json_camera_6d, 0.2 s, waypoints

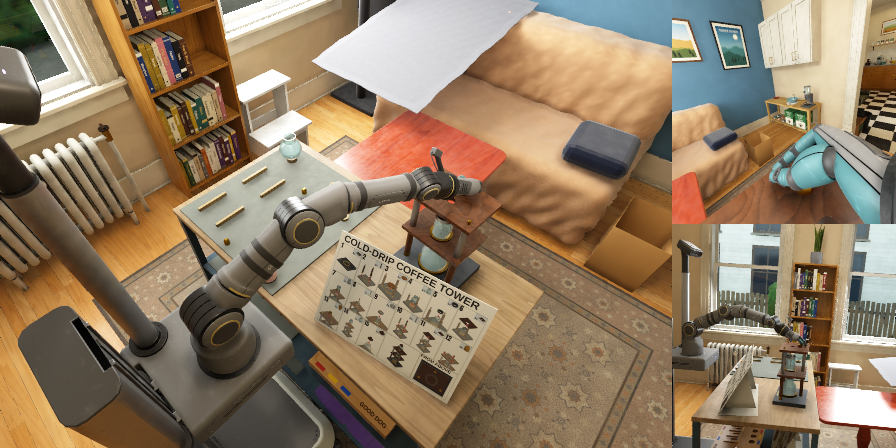R 356 -111 1067, 26 -16 95, 95 23 -22, 0, tips 13 34 105, 14 44 105, 5 36 62. Base. Camera 1063, -1 -66 -75
{"arm": {"position": [0.356, -0.111, 1.067], "rotation": [0.181, -0.962, -0.206, 0.948, 0.226, -0.222], "gripper": 0.000, "thumb": [0.013, 0.034, 0.105], "index": [0.014, 0.044, 0.105], "middle": [0.005, 0.036, 0.062]}, "base": [0.000, 0.000, 0.000]}

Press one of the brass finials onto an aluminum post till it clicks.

{"arm": {"position": [0.356, -0.112, 1.065], "rotation": [0.184, -0.961, -0.205, 0.948, 0.228, -0.220], "gripper": 0.000, "thumb": [0.013, 0.041, 0.103], "index": [0.014, 0.041, 0.104], "middle": [0.005, 0.036, 0.061]}, "base": [0.000, 0.000, 0.000]}
